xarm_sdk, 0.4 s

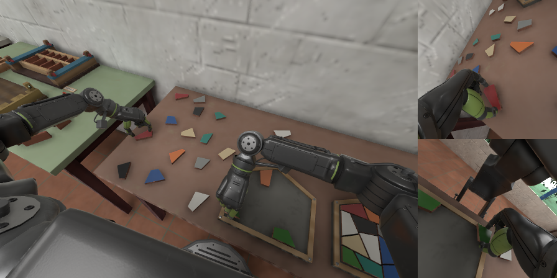R 270 4 49, -11 2 -99, -99 12 11, 21, tips 15 21 124, 15 70 125, 7 45 63, -10 42 56, -22 41 51. L 461 452 40, 0 0 -100, -66 75 0, 36, tips 15 -11 125, 15 -82 126, 6 -43 74, -10 -40 66, -21 -39 60. Base. Camera 95 26 605, 59 19 -79, 31 -95 0
right.set_servo_cartesian([269.5, 4.2, 48.6, 173.8, 0.5, -97.1])
right.set_gripper_position(183)
right.move_thumb(14.9, 21.5, 124.3)
right.move_index(14.7, 69.6, 125.4)
right.move_middle(6.6, 44.6, 63.3)
right.move_ring(-10.4, 42.0, 56.1)
right.move_little(-21.8, 41.4, 51.3)
left.set_servo_cartesian([460.9, 451.8, 39.9, 179.9, 0.1, -138.3])
left.set_gripper_position(321)
left.move_thumb(14.8, -11.5, 124.6)
left.move_index(15.3, -82.1, 125.6)
left.move_middle(6.4, -43.2, 74.5)
left.move_ring(-9.6, -39.9, 65.9)
left.move_little(-21.1, -38.8, 59.7)
base.move(0.0, 0.0, 0.0)

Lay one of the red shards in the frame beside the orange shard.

right.set_servo_cartesian([267.9, 2.9, 42.7, 173.7, -0.7, -97.2])
right.set_gripper_position(51)
right.move_thumb(16.0, 36.8, 121.2)
right.move_index(16.6, 55.6, 122.1)
right.move_middle(6.6, 44.7, 63.3)
right.move_ring(-10.6, 42.3, 55.7)
right.move_little(-21.3, 41.4, 51.3)
left.set_servo_cartesian([460.6, 451.8, 39.0, 179.9, 0.1, -138.3])
left.set_gripper_position(489)
left.move_thumb(14.8, 1.5, 124.6)
left.move_index(15.3, -95.1, 125.6)
left.move_middle(6.4, -43.2, 74.6)
left.move_ring(-9.7, -39.9, 65.5)
left.move_little(-20.8, -38.7, 59.7)
base.move(0.1, 0.0, 0.0)
